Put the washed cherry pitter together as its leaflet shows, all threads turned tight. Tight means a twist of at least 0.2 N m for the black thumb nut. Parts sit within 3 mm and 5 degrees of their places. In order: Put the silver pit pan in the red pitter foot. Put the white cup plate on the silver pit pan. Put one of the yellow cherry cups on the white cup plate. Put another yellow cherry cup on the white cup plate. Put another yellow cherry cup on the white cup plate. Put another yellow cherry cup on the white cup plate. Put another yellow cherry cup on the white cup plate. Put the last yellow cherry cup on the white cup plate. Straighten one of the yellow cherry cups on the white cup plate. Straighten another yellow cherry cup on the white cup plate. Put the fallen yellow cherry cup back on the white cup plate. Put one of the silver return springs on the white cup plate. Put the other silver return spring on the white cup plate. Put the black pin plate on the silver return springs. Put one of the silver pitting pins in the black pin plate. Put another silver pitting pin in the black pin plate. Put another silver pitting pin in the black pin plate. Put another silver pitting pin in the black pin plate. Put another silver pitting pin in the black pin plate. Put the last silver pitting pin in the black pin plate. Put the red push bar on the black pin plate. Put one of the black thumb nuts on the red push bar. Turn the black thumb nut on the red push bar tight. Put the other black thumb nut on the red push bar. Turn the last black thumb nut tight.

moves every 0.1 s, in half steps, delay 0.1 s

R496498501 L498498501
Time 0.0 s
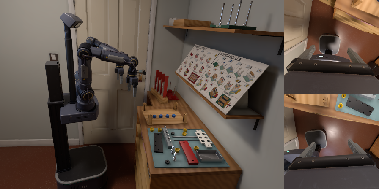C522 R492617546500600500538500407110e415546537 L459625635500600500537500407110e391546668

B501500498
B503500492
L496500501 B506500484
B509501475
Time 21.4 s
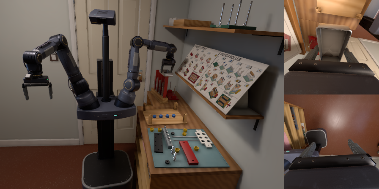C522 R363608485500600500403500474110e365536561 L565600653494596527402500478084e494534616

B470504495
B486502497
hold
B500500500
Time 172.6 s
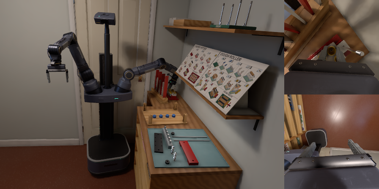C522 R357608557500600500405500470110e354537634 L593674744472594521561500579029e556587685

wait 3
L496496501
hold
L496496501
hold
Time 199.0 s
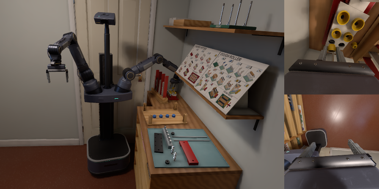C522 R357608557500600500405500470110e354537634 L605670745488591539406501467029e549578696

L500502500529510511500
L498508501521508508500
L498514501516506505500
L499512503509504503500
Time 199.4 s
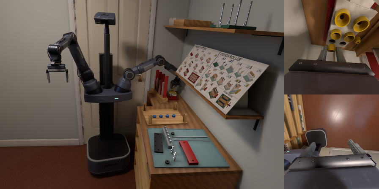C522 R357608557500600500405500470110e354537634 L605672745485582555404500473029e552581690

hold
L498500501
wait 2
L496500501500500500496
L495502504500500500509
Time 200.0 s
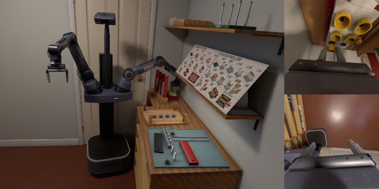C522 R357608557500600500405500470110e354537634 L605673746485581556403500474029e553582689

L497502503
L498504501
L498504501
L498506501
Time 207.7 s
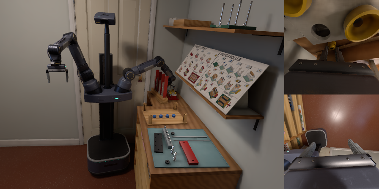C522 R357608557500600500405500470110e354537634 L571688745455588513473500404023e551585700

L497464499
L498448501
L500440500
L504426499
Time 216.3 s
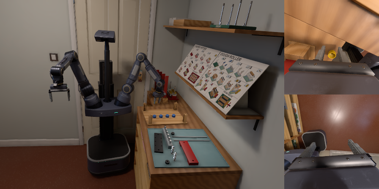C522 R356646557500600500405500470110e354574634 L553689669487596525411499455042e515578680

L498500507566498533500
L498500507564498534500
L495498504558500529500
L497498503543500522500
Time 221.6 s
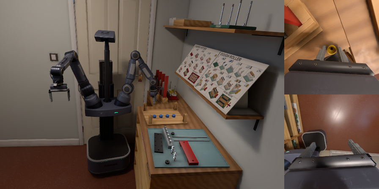C522 R356646557500600500405500470110e354574634 L549690674517598493461500408039e491571686

hold
L499500503500500500497
hold
L500498500500500500497
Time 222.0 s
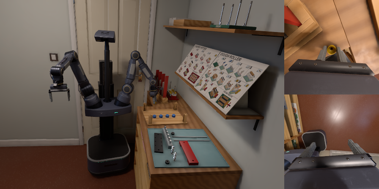C522 R356646557500600500405500470110e354574634 L549690674517598493461500408033e491571686

L500498500
L500500500500500500497
hold
hold
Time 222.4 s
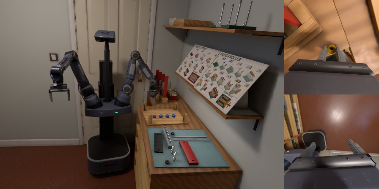C522 R356646557500600500405500470110e354574634 L549690674517598493461500408029e491571686

hold
L501500502500500500497
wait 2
R501496502 L498498501
R501486502e500488500 L498488501e501488496
R499474503e500472500 L500474500e501472497
R498462501e500460500 L501460502e502460499
R501452502e500456500 L501452502e496456501
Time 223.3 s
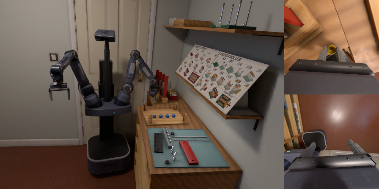C522 R356642557500600500405500470110e354570634 L549686674517598493461500408029e491566685

R501444502e498456501 L501446502e490456501
R500448500e500458500 L500450500e492456501
R498456501e500458500 L500456500e497458499
R500460500e500458500 L498458501e500458500
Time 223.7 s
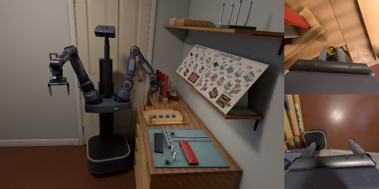C522 R356631557500600500405500470110e354561634 L549676674517598493461500408029e489557685

R499458503e500458500 L501458502e500458500
R499458503e500458500 L501458502e500458500
R501458502e500458500 L501458502e500458500
R500460500e500458500 L498460501e500458500
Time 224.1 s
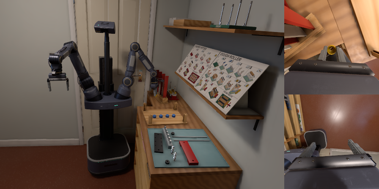C522 R356624557500600500405500470110e354554635 L549668674517598493461500408029e489550685

R500458500e500458500 L498458501e500458500
R501460502e500458500 L500460500e502458499
R501458502e500458500 L501458502e502458499
R501460502e500458500 L501462502e504458501
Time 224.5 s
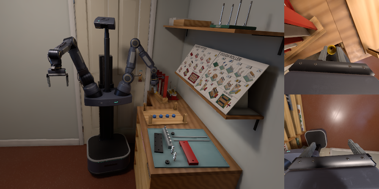C522 R356615557500600500405500470110e354545634 L549659674517598493461500408029e489542686

R498468501e501458497 L501470502e512460498
R500482500e501470497 L498482501e512472498
hold
R499498503
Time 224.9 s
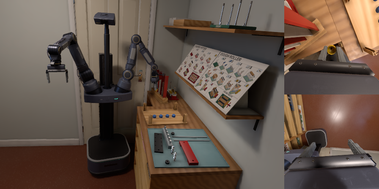C522 R357609557500600500405500470110e354537634 L549653674517598493461500408029e491534685

L501498502
hold
hold
L501480502500490500500
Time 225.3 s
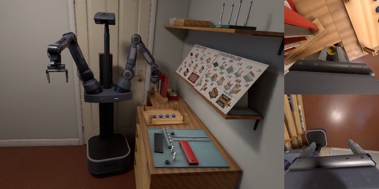C522 R356609557500600500405500470110e354537634 L549653674517598493461500408029e491534685

L501456502498478501500
L499420503499460503500
L497390503499444504500
L497370505499434504500
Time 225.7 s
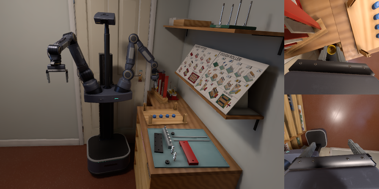C522 R356608557500600500405500470110e354537634 L549641674517598496482500402029e477533685

L500364506499430504500e427502476
L506376511499432504500e454502469
L510394518499436504500e482500470
L518422528501444502500
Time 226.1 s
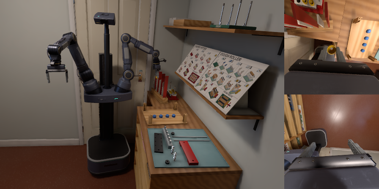C522 R356609557500600500405500470110e354537634 L549617676515599503525500403029e467533681

L522452535501448502500
L531474544503444501500
L540484556504438501500
L548492570506432500500
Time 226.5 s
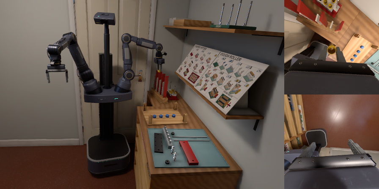C522 R356609557500600500405500470110e354537634 L555605684510599511566501425029e473532676

R501498502 L553498579508428499500
L557500584508426497500
L555500585508428497500
L555500585508428499500
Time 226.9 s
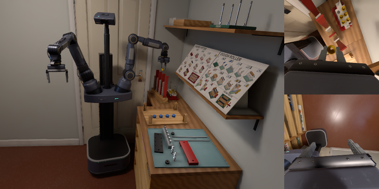C522 R357608557500600500405500470110e354537634 L566604700503598519595504469029e491533678

L557500584508426499500
L557500582508426497500
L555500583508426497500
L551502578508426499500
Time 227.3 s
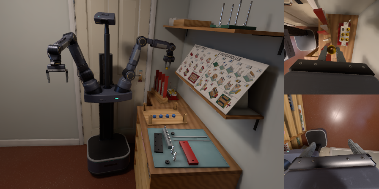C522 R357608557500600500405500470110e354537634 L577604715493597523599504515029e506537684

L548506568506428500500
L536510553506436498500
L526516540506446498500e550542532
L522528535506466498500e541538529
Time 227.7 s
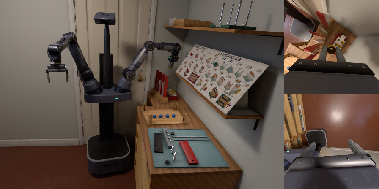C522 R357608557500600500405500470110e354537634 L587606730480596520575502566029e526551694

L523546537504482499500e536538526
L519580532503488501500
L513608527501486502500
L509628522501486502500
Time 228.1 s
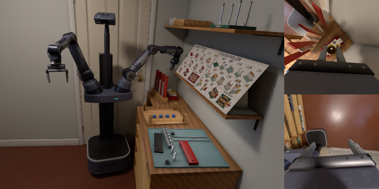C522 R357608557500600500405500470110e354537634 L592619737476595519563501577029e534559699

L509630520503486501500
L508636516
L508632516e531552524
L504616513e525548523
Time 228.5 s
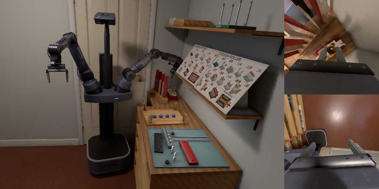C522 R357608557500600500405500470110e354537634 L594644741473595518557501582029e540567701

L504590511
L502570506
L501558502
L498546501
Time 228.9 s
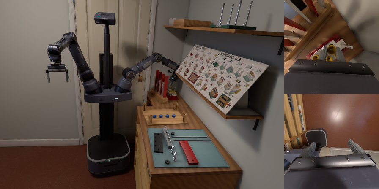C522 R357608557500600500405500470110e354537634 L595667743474595518557501582029e546578705

L498536501
L498518501
L498506501
hold
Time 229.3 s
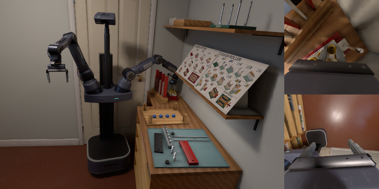C522 R357608557500600500405500470110e354537634 L595673743474595518557500582029e547581706

L498498501
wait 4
L497496499
hold
hold
hold
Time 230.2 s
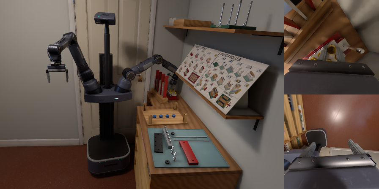C522 R357608557500600500405500470110e354537634 L595673743474595518557500582029e547580706

L496500501500500500496
L496502501500500500509
hold
L498504501
L498504501
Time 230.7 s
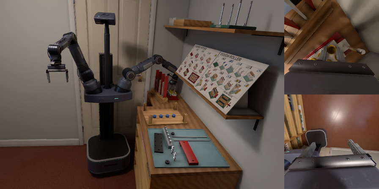C522 R357608557500600500405500470110e354537634 L595674743474595518557500582029e547581706

L498504501
L498502501
L498502501
hold
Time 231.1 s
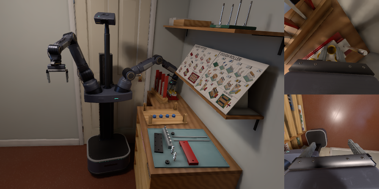C522 R357608557500600500405500470110e354537634 L595675743474595518557500582029e547581706

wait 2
L499500498
hold
L500500500
L500500500
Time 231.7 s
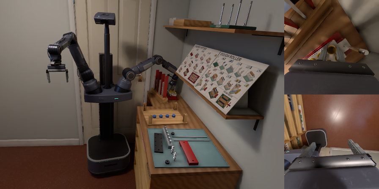C522 R357608557500600500405500470110e354537634 L595675743474595518557500582029e547582706

L498502501
L497504499
L497506499
L497506499
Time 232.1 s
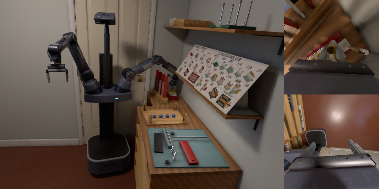C522 R357608557500600500405500470110e354537634 L595676743474595518557500582029e548582706

L498504501
hold
hold
L498498501
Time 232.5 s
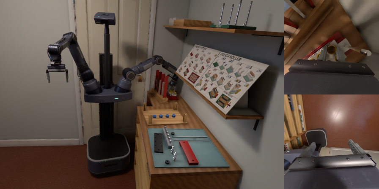C522 R357608557500600500405500470110e354537634 L595676743474595518557500582029e548582706

L498496501502498499500
L497496503
hold
L496498501
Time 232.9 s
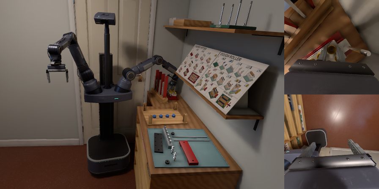C522 R357608557500600500405500470110e354537634 L595676743474595518557500582029e548582706

L496498501
hold
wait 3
L498500501
L498502501
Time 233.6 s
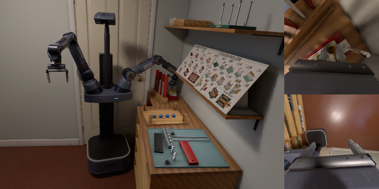C522 R357608557500600500405500470110e354537634 L594676744474595518557500582029e547582706

L498504501
hold
hold
L498500501
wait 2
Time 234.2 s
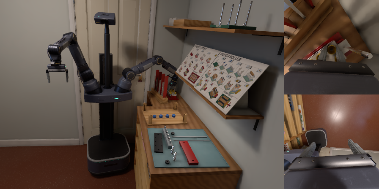C522 R357608557500600500405500470110e354537634 L594677744474595518557500582029e548582706

L498498501499500498510
L498498501499500498506
hold
hold
hold
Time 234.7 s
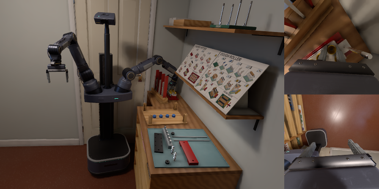C522 R357608557500600500405500470110e354537634 L594677744475595518557500582034e547582706

hold
L497496499
L497482499
L497460499
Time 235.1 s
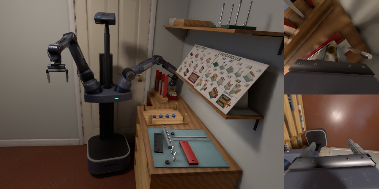C522 R357608557500600500405500470110e354537634 L594676744474595518557500582035e547581706

L497422499e480462498
L497392497500500500494
L490374489
L483372474498502501500
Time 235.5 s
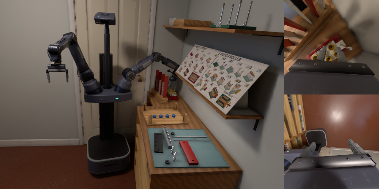C522 R357608557500600500405500470110e354537634 L594656743475595518557499582035e542571704

L479370461497512499500
L475378449497522497500
L469384439495526497500
L462388430495524497500
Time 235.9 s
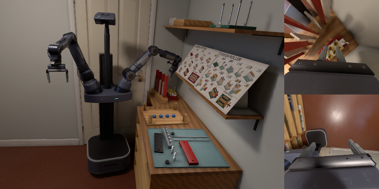C522 R357608557500600500405500470110e354537634 L590633734478596519565500576029e533558698

L456398424495524497500
L449408416494528496500
L438432407494530496500
L430454401494532496500
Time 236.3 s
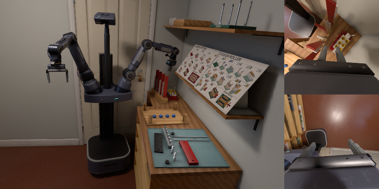C522 R357608557500600500405500470110e354537634 L580613717485597519579500562029e517543688

L426478396492534496500
L426496392493534498500e407470466
L437512384493530498500e424480473
L454522378493526498500
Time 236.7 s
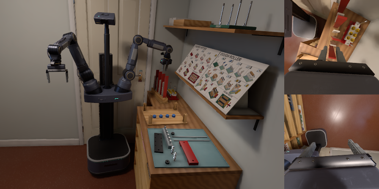C522 R356608557500600500405500470110e354537634 L563609692493598518592499539029e491533679

L471534373492524501500
L486540374492522501500
L496546373494522500500
L497548370494520500500
